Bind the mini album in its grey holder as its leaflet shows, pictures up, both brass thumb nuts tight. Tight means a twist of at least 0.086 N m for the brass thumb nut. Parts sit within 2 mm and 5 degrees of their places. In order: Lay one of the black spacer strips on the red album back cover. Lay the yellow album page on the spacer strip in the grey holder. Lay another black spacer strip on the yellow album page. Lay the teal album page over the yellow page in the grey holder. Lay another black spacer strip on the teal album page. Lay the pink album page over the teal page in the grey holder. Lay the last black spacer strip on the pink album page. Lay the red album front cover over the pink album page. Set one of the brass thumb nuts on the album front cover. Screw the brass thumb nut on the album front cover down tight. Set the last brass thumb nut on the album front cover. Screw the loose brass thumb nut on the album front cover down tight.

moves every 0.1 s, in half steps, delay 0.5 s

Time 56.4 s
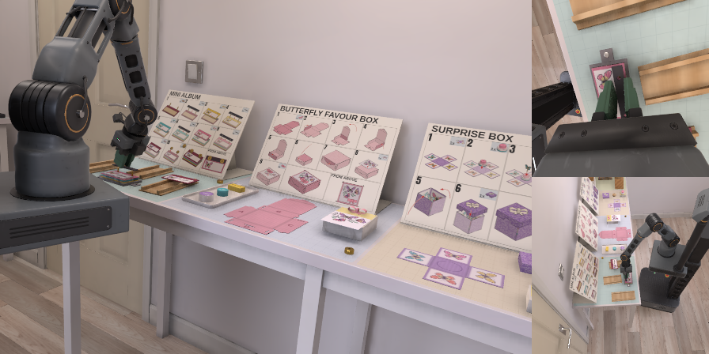C514 R393580574462589523552500585015e404468513

R500512500
R500510500
R500508500
R500506500
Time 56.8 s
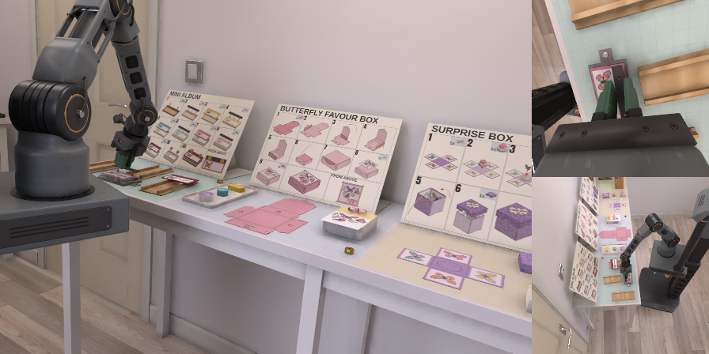C514 R394581574462589523552500585015e404468514

hold
hold
hold
R501500499500500500510
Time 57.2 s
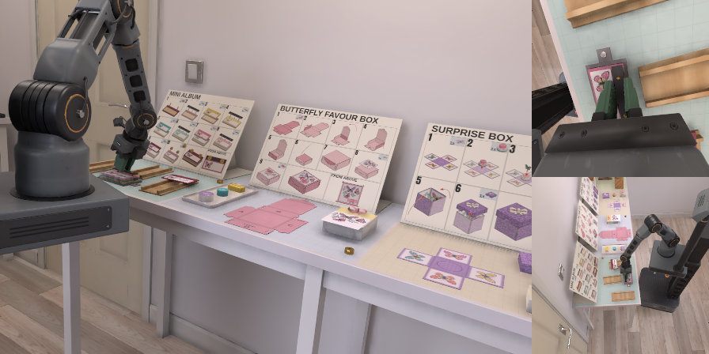C514 R394583574462589523553500585015e404469515

R501500499500500500507
R500500500
hold
hold
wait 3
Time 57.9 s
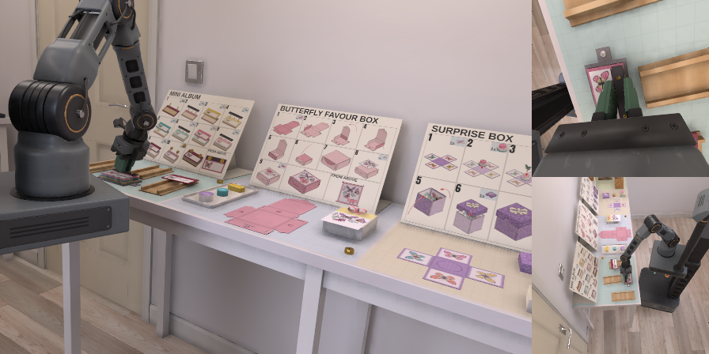C514 R394584574462590523553500585015e404470516

R500484500500500500540
R504468499500500500540
R528464498500498500540
R557472501499496499540
R581484502499496499540
R593494501499494499540
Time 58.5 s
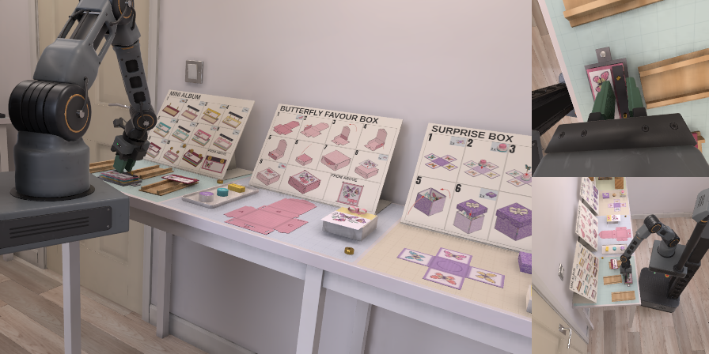C514 R394584574462590523553500585022e404470516

R599500498497494497536
R600502500499494496500
R596502501499494496500
R589504500
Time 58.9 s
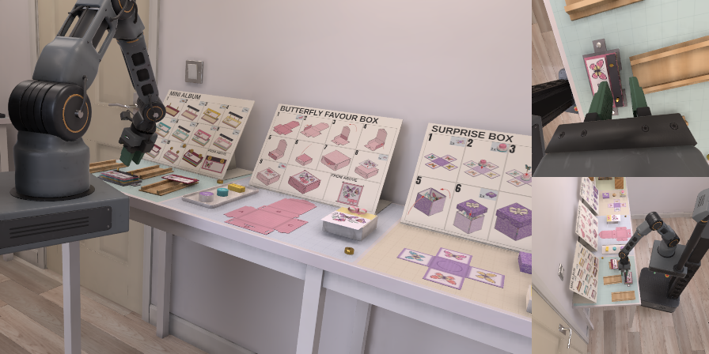C514 R401577575462590522551500586034e406467512

R569508499499498499500
R550510499
R525510500
R508508500
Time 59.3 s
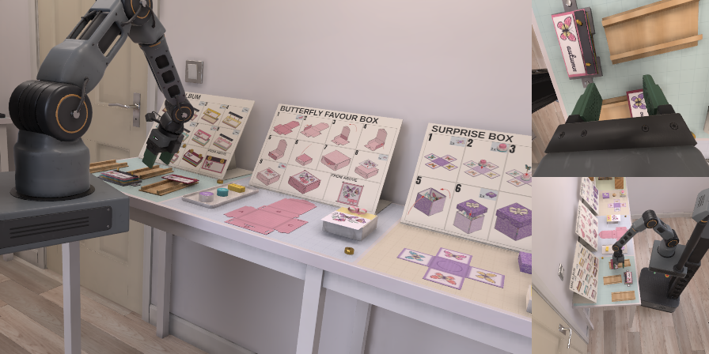C514 R422577575463591520547500588070e416470512

R500506500
hold
hold
hold
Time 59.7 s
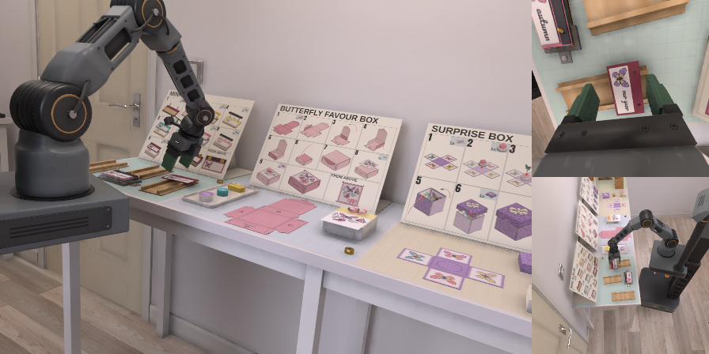C514 R436579575463591519546500589074e423474513

R499510501
R500520503500498500500
R500524506
R501522504
R500518503
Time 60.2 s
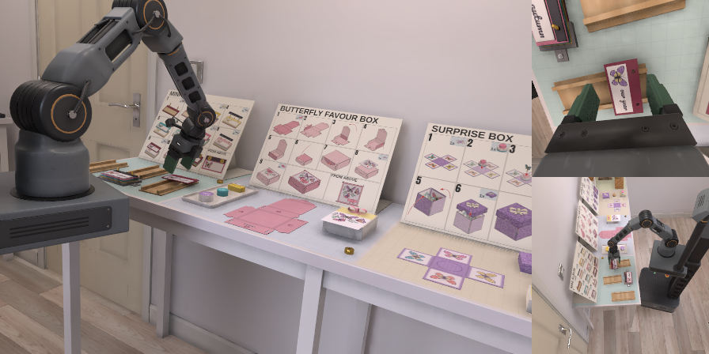C514 R436580575463591519546500589074e424475514

R500514500
R500510500
R500508500
hold
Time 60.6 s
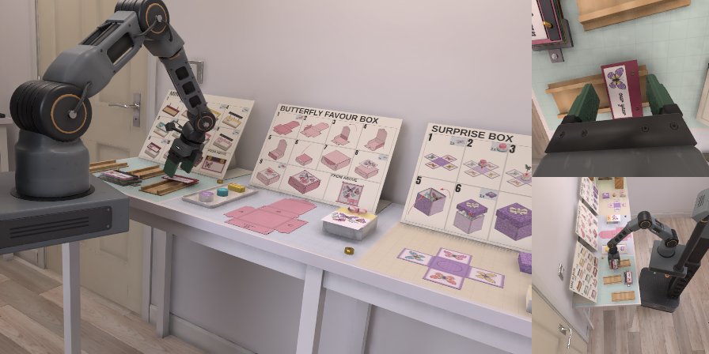C514 R436584576463591518545500589074e425477516

hold
hold
R500500500500500500460
R500500500500500500460
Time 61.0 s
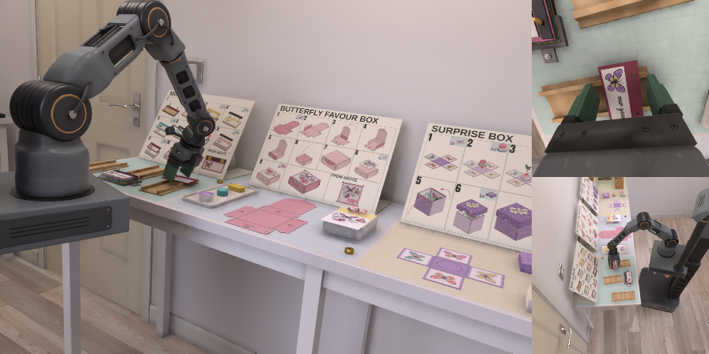C514 R436586576463591518545500589074e425479517

R500500500500500500460
R500500500500500500460
R500500500500500500460
R500500500500500500490
R500492500500500500490
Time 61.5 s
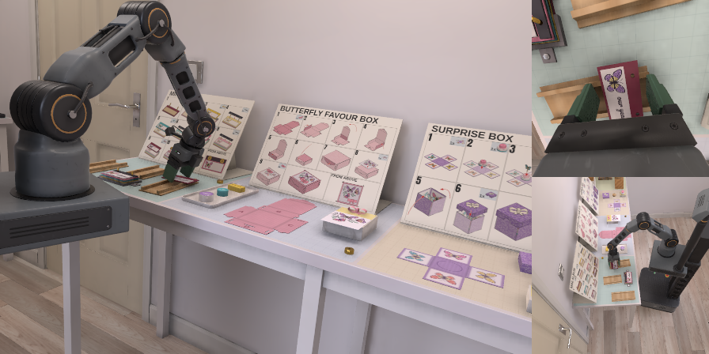C514 R436587576463591518545500589073e426479517

R500476500500500500490
R486464497
R460458494500502500500
R434466492500504500500
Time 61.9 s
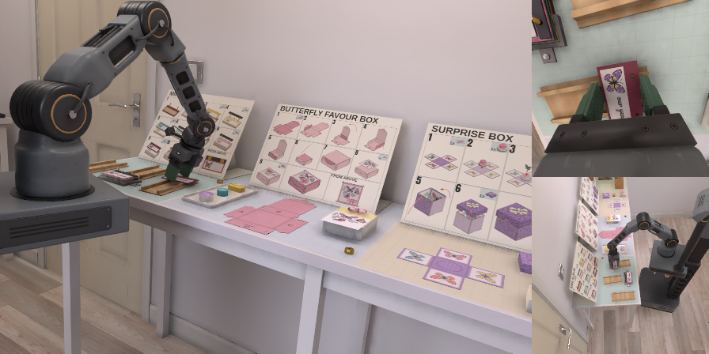C514 R436587576463591518545500589057e426479517

R410480490500506500500
R397494489500506500500
R393500487500506500500
R394500486500506503500
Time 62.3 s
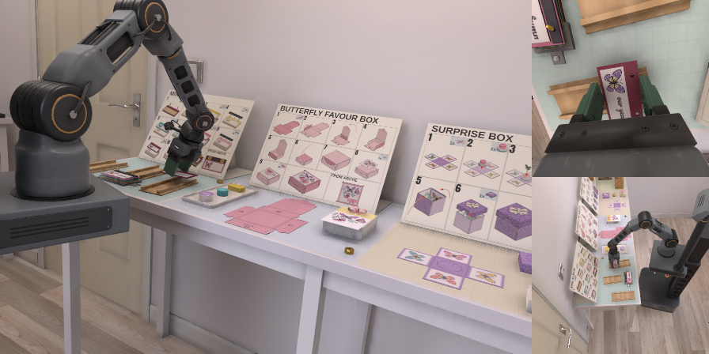C514 R434581576463591519545500589057e424476516

R397500486500506503500
R411504489
R434512492500502500500
R460514497
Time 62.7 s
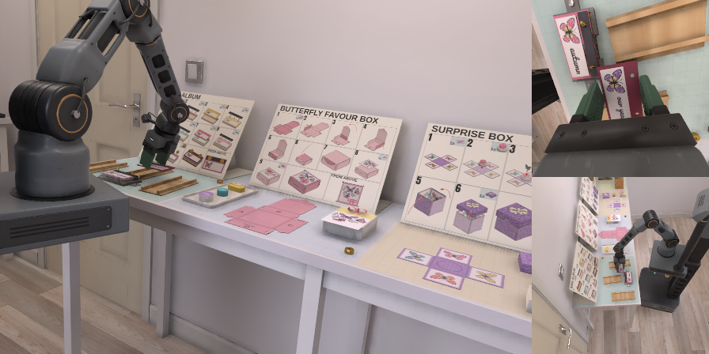C514 R415578573465591520549500587057e414469512

R483510497
R496506499
hold
hold
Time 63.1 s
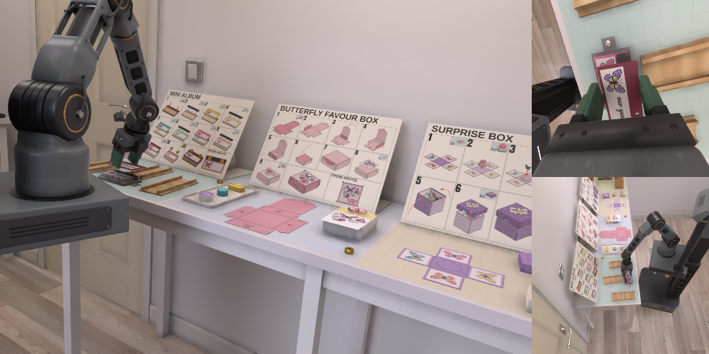C514 R394579570465591521552500585057e404466510

hold
R501502501
R501506501
R501510499
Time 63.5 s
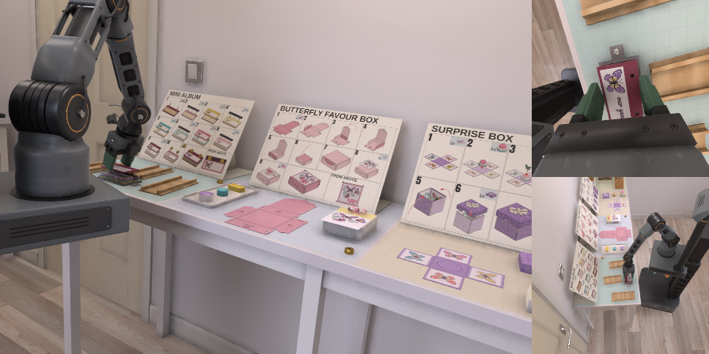C514 R391581570465591521553500585057e402466511

R501512499
R500514500
R500512500
R500508500
R500506500
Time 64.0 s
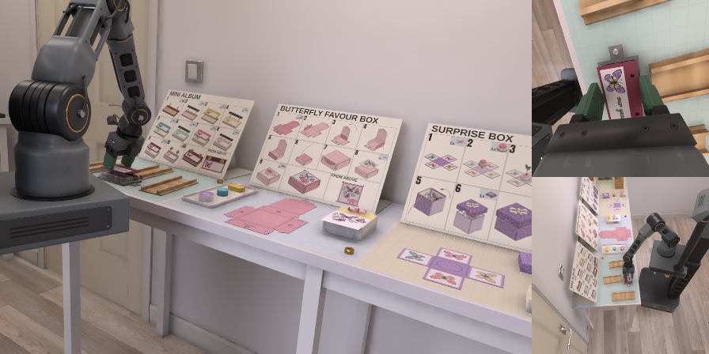C514 R391582570465591521552500585057e402466512

hold
hold
hold
R500500500500500500510
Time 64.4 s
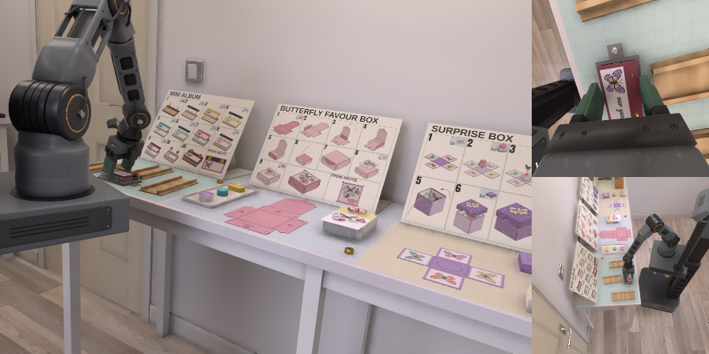C514 R391584570465591521552500585057e402468514

R500500500500500500508
hold
hold
R500494500
R500486500
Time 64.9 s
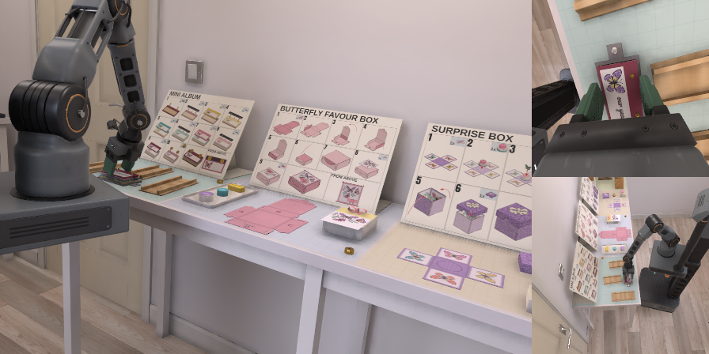C514 R391585570465591521553500585057e402468514

R501480499
R501478499
R500482500
hold
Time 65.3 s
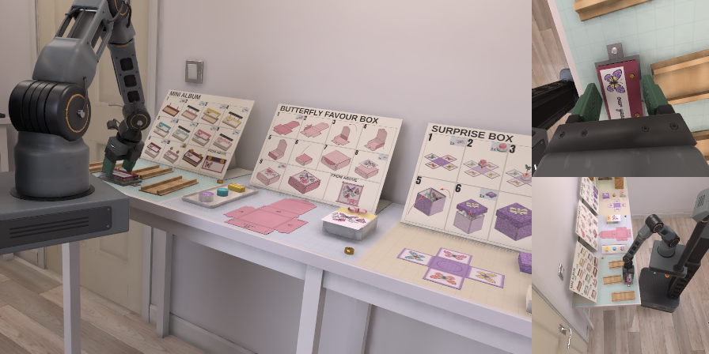C514 R391585570465591521553500585065e402468514

R500498500
hold
hold
R500496500500500500469
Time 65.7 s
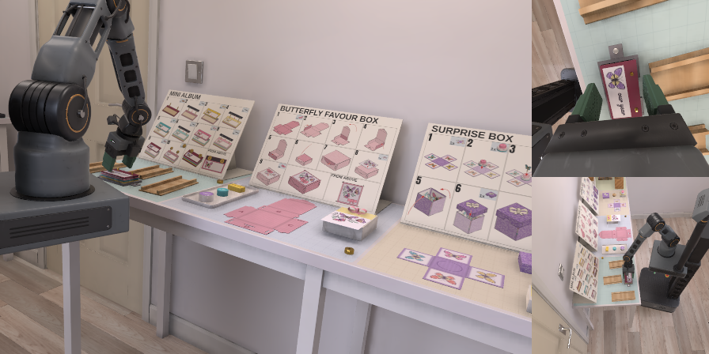C514 R391581570465591522553500585065e402466512

R504490501500498500500
R531482506501486496500
R562478512503472492500
R589486517510454485500
R602496521519440476500
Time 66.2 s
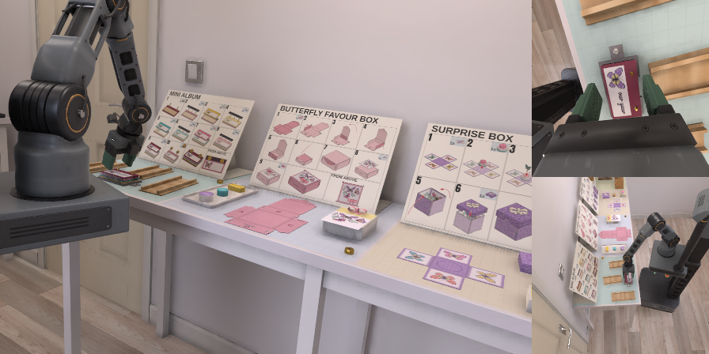C514 R391580570465591521552500585065e402466511

R604502524529436466500
R600502525537438461500
R599502524534440458500
R599502524520442458500
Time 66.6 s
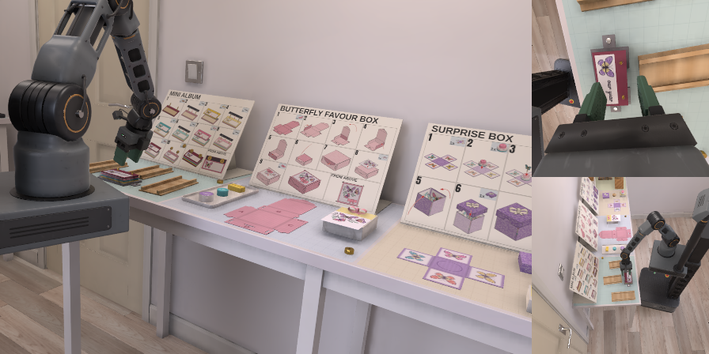C514 R400576572466592518540497592045e404465510

R600504520493440467500
R604504515469436474500
R609506514463434480500
R610504516469434483500
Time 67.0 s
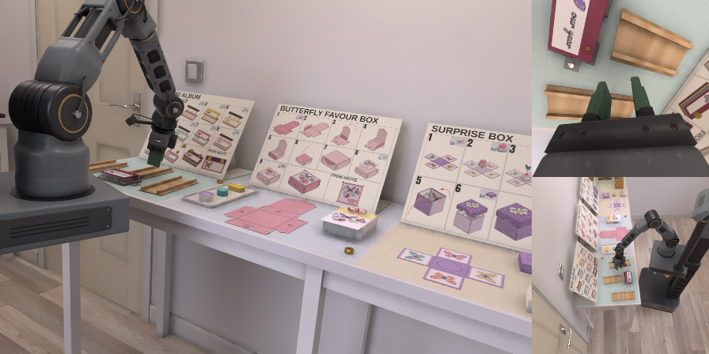C514 R421576577479594526492471595034e411467511

R607504518483440483500
R600506520496448484500
R578514517502468490500
R552520513
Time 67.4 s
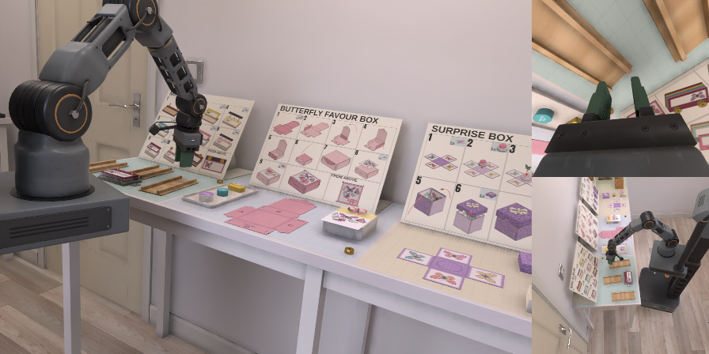C514 R443577581490599512445485582034e418473515

R525518509
R508510503
R500504500
hold
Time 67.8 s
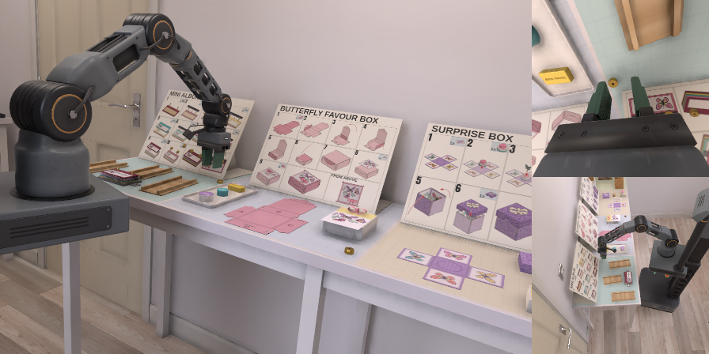C514 R464578585499600500416499554034e427485522

R499502501
hold
hold
hold
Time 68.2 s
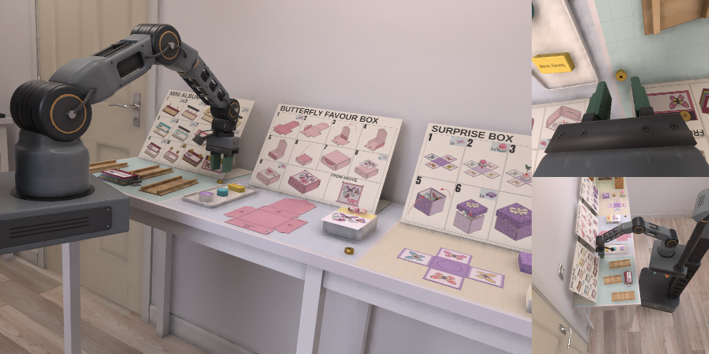C514 R469581587500600500414500552034e431491523

R500512500
R500524500
R499528501
R499526501
R499526499
R500524500
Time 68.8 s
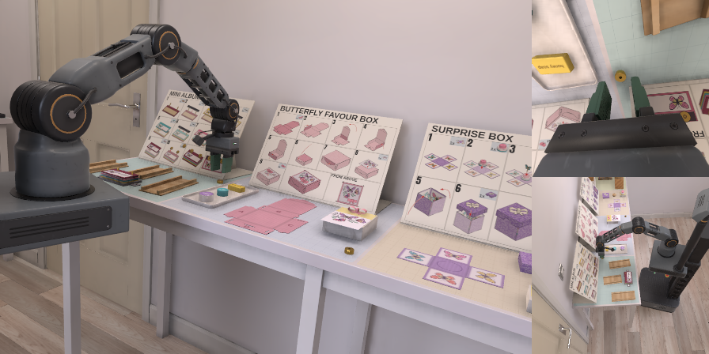C514 R469582587500600500415500552034e431491524

R500518500
R500510500
hold
hold
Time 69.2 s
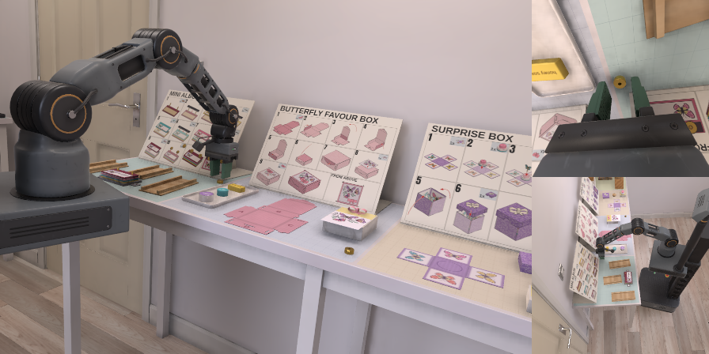C514 R469587587500600500415500552034e432494525

hold
R500500500500500500466
hold
hold
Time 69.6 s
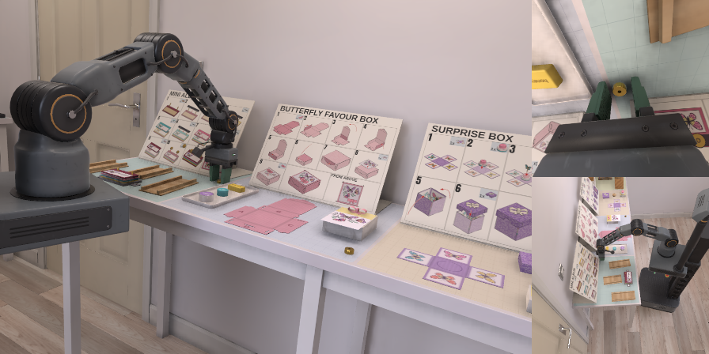C514 R469591587500600500415500552034e432496526

hold
hold
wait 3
R500490500
R500472500
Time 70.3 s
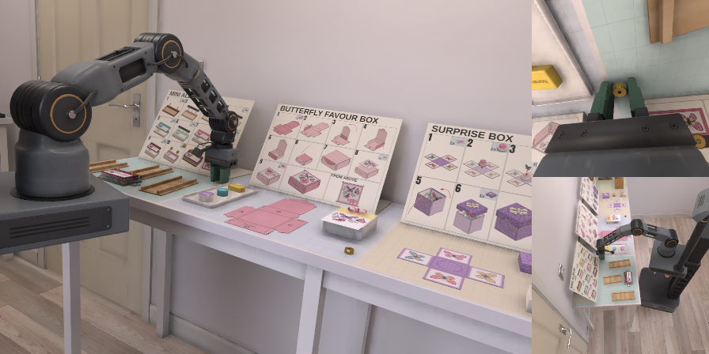C514 R469591587500600500415500552021e432496526

R492452497500490500500
R476438493500472500500
R449440488500450500500
R420462478499428501500
R400484472497414500500
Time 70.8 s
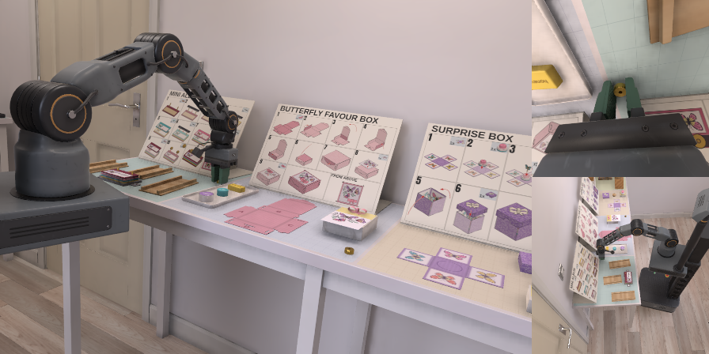C514 R469590587500600500415500552019e432495526

R394496472500412500500
R394498472500412500500
R394500472499410501500
R393500470499410501500
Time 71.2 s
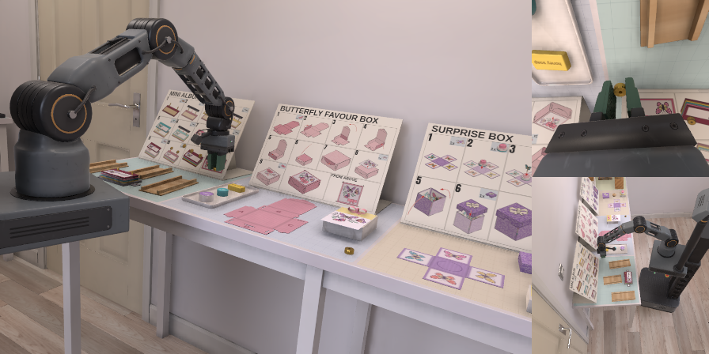C514 R466580586500600501408500540019e428486522

R393500470499410501500
R396498470499414501500
R397500472499420501500
R408502475500440500500
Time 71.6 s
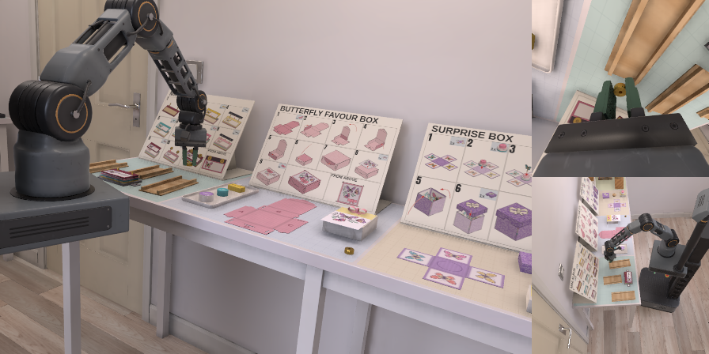C514 R442577579501600501404501472019e417475518

R428506481500470500500
R455506488
R480508494
hold
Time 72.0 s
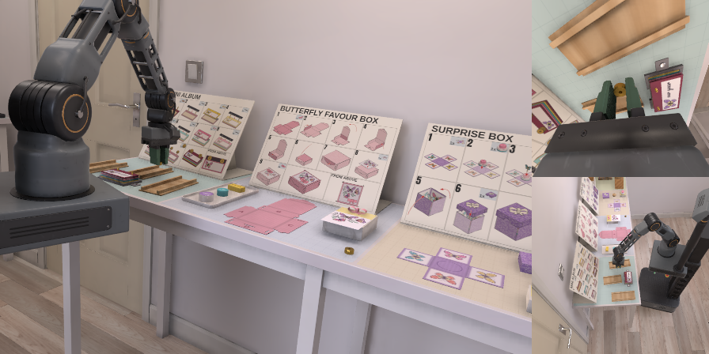C514 R420577573500600500441500419019e406468513

R501502501
hold
hold
hold
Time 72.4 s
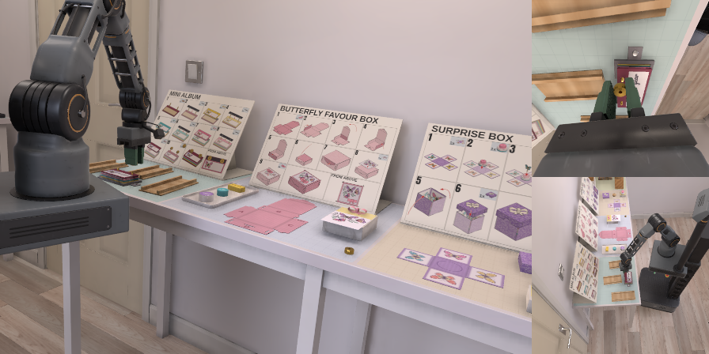C514 R404578568501600500466500406019e399466511

hold
R500508500
R500516503
R500520503
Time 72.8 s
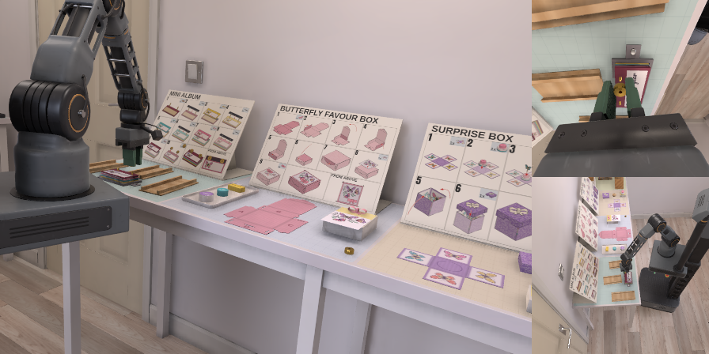C514 R404578568500600500465500406019e399466512

R500516500
R500512497
R500512500
R500510500
R500508500
hold
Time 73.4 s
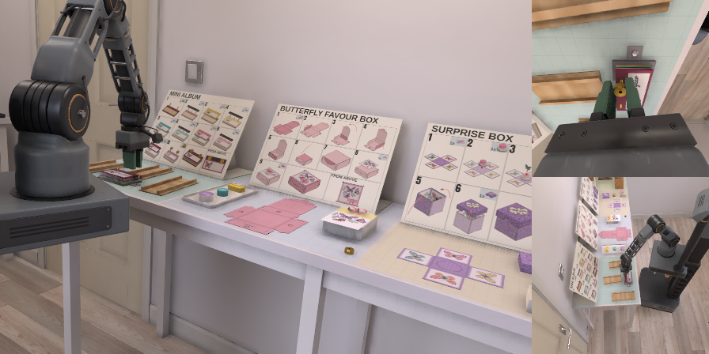C514 R404581569500600500465500406019e399467513

hold
R501502501500542500500
R501502501500584500500
R501502501500604500500
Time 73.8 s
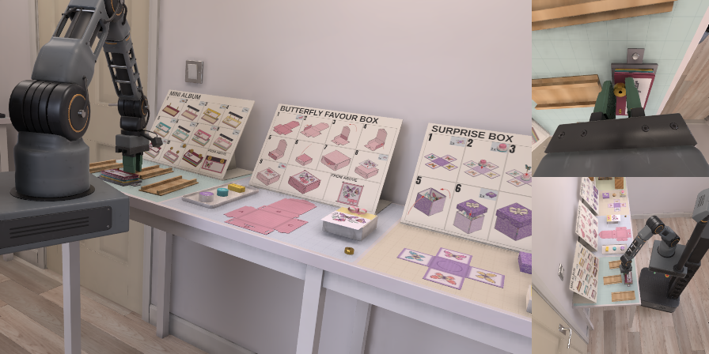C514 R404584568500600500465500406019e399469515

R501502501501606499500
R501502501501608499500
R501502501503606500500
R501502501503606500500
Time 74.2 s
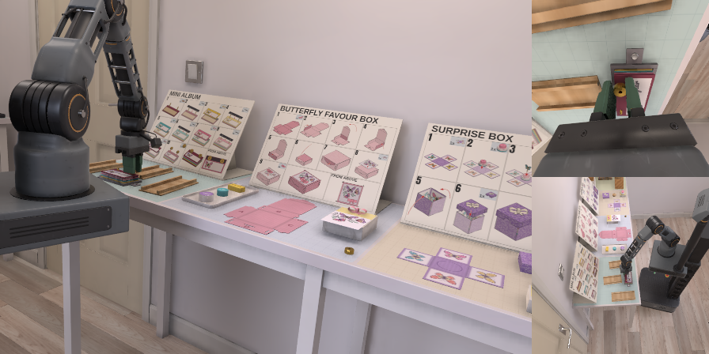C514 R404584568500600500455500411019e399469515

R501502501501606499500
R501502501500606500500
R501502501500606500500
R501502501501606499500
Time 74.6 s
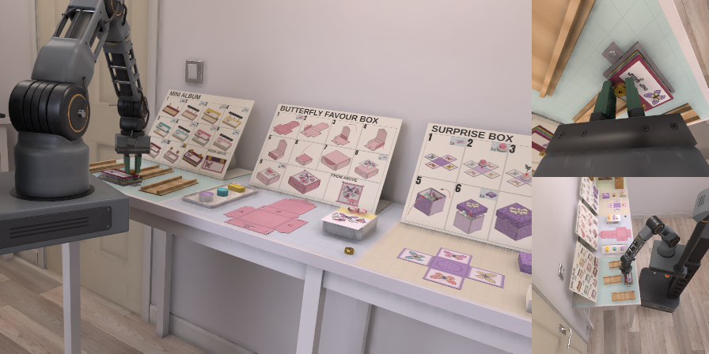C514 R404584568500600500406500466019e399469515

R501502501501606499500
R501502501503606500500
R501502501503606500500
R501502501501606499500
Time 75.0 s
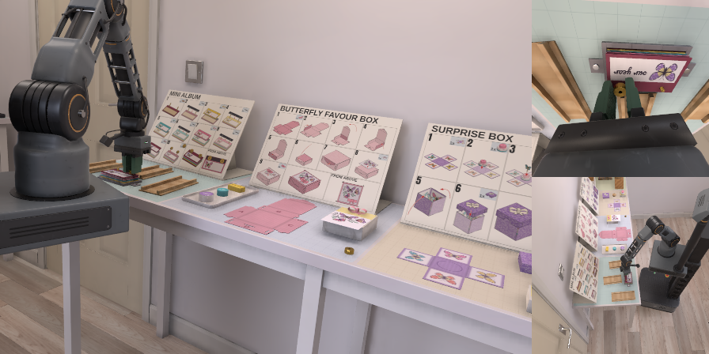C514 R404584568500600500409500540019e399469515

R503502500501606499500
R503502500503606500500
R503502500503606500500
R503502500501608499500
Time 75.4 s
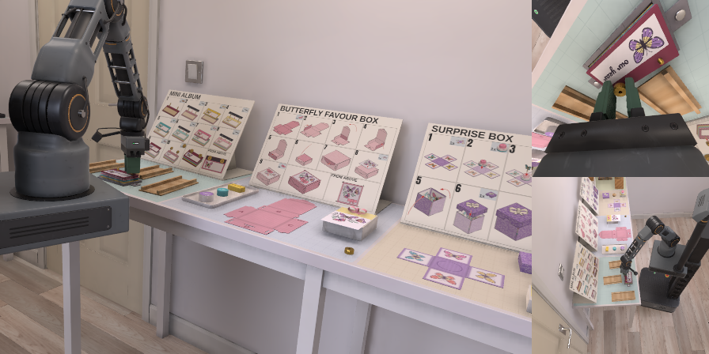C514 R404584568500600500462500593019e399469515

R501502501500606500500
R501502501501606499500
R501502501501600499500
R501502501501564499500
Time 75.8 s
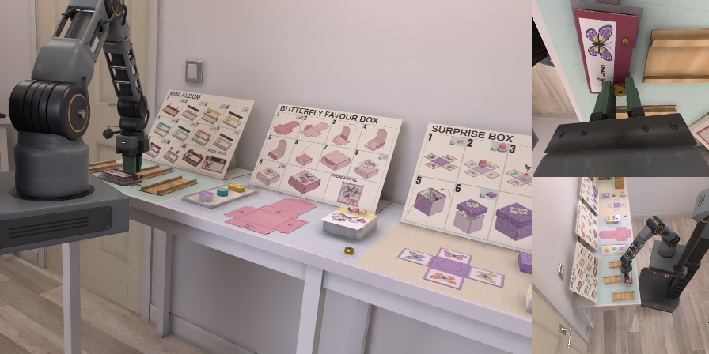C514 R404584568500600500537500593019e399469515

hold
hold
R501502501500502500500
hold
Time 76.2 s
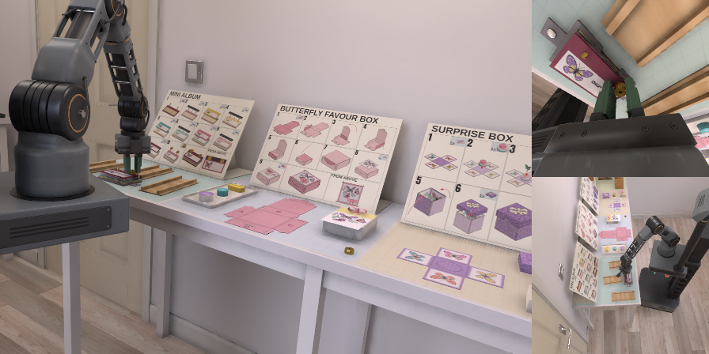C514 R404584568500600500591500541019e399469515

hold
R500500500
hold
hold
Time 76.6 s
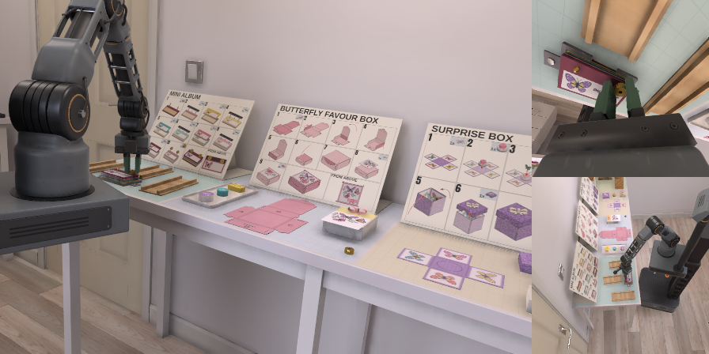C514 R404584568500600500599500515019e399469515

hold
R500500500500496500510
R501502501500486500509
R501502501500450500500
R501502501500410500500
R500502500500390500500
R499500499500386500500
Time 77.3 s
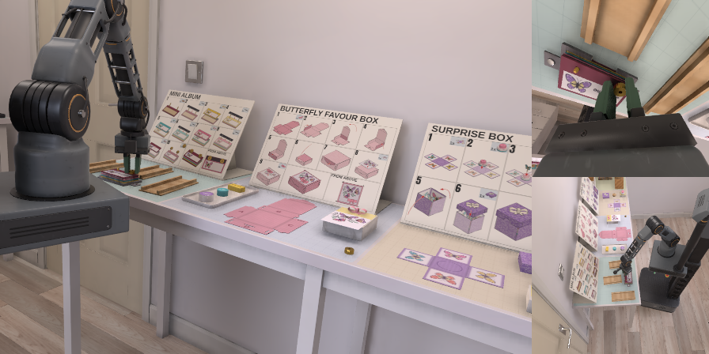C514 R404584568500600500599500514019e399469515

R500498500500386500500
R500500500499386501500
R500500500499386501500
R500500500500386500500
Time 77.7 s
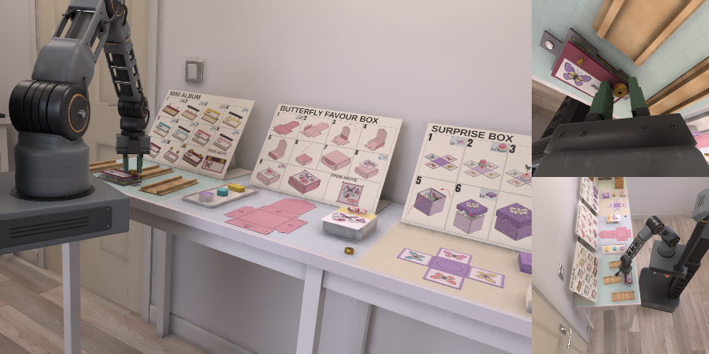C514 R404584569500600500588500547028e399469515

R500500500500386500500
R501500499500386500500
R500500500499388501500
R500500500499386501500
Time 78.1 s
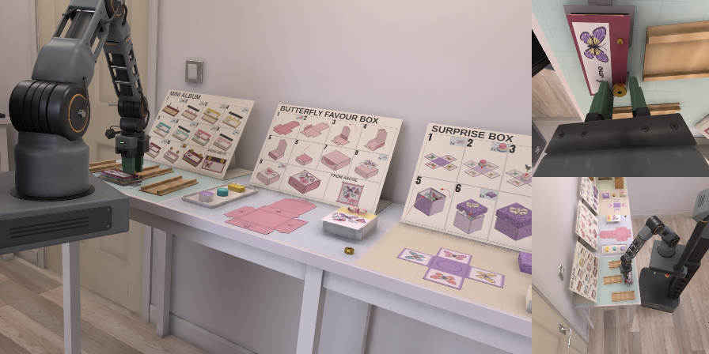C514 R404584568500600500525500597028e399469515

R500500500500386500500
R501500499500386500500
R500500500500386500500
R500500500500386500500
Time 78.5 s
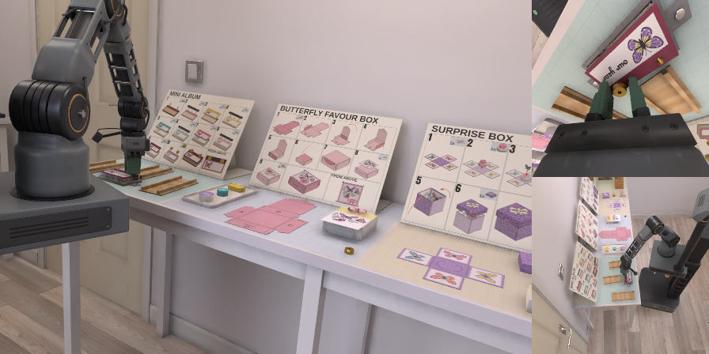C514 R404584568500600500454500589028e399469515

R500500500500386500500
R500500500499386499500
R500500500499386499500
R500500500499386501500
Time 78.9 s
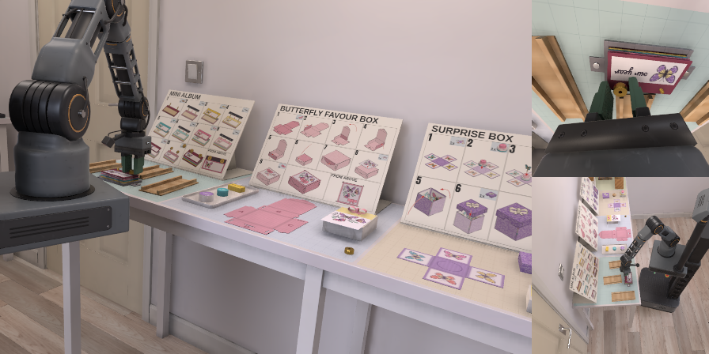C514 R404584568500600500401500516028e400469515

R501500499499388501500
R501500499500388500500
R500500500500386500500
R500498500500386500500
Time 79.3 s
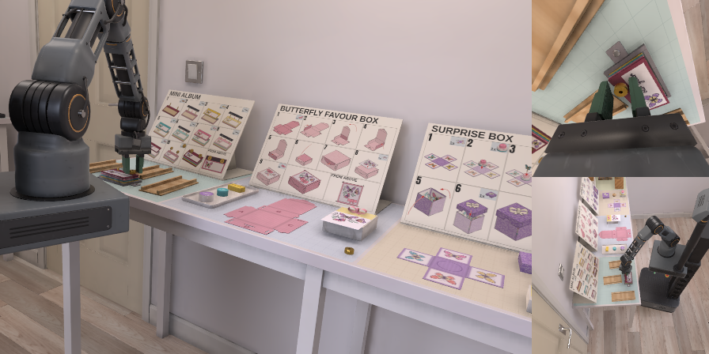C514 R404584568500600500422500438028e399469515

R500500500500386500500
R500500500500386500500
R500500500500386500500
R500500500500394500500
